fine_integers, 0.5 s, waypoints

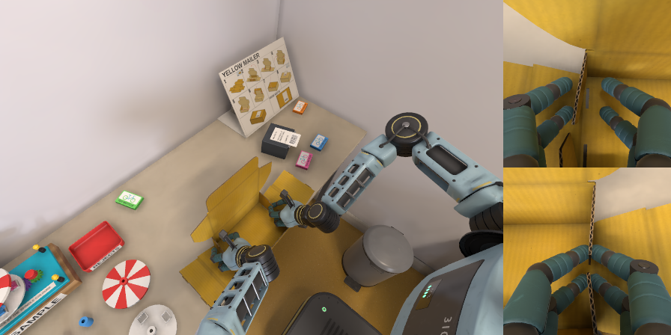R 507 -106 822, 66 -1 -75, -1 -100 0, 0, tips 19 -3 130, 19 9 130, -19 9 131, -19 -4 130. L 543 107 831, 63 2 -78, 3 -100 0, 29, tips 19 22 131, 19 -23 131, -19 -23 131, -19 23 131. Base. Camera 331 249 1595, 38 -46 -80, -75 -66 3
50737,-10606,82242,29363,-192,11134,0,1865,-280,13027,1857,948,13043,-1857,852,13056,-1857,-409,13036,54342,10673,83122,-29494,-406,-10500,2923,1869,2240,13073,1857,-2303,13061,-1857,-2262,13101,-1857,2256,13102,0,0,0

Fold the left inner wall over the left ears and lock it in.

50873,-10659,81741,29391,-191,11026,26,1875,1727,11824,1857,-2239,10932,-1857,-2180,11004,-1857,2598,10838,52580,10825,87817,-29498,-404,-10480,2917,1871,2324,13061,1857,-2275,13058,-1857,-2247,13108,-1857,2282,13110,36,8,1
